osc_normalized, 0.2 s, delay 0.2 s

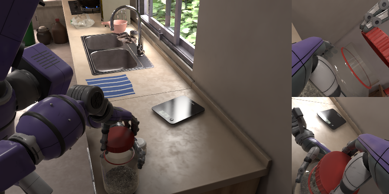R 414 150 214, 0 0 -100, 23 97 0, 95, tips 14 -11 123, 22 99 125, 4 100 125, -12 95 122. L 410 160 113, 22 -97 -10, -97 -22 0, 96, tips 14 12 122, 21 -116 118, 4 -116 120, -13 -114 117. Camera 782 -361 742, -40 75 -52, 89 47 0

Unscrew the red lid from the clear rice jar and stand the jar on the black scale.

[-0.001, 0.007, 0.140, 0.000, 0.000, 0.000, -0.68, 0.000, 0.000, 0.000, 0.000, 0.000, 0.000, 0.000, 0.000, 0.000, 0.000, 0.000, 0.000, -0.002, 0.018, 0.141, 0.002, 0.002, 0.009, -1.00, 0.000, 0.000, 0.000, 0.000, 0.000, 0.000, 0.000, 0.000, 0.000, 0.000, 0.000, 0.000]
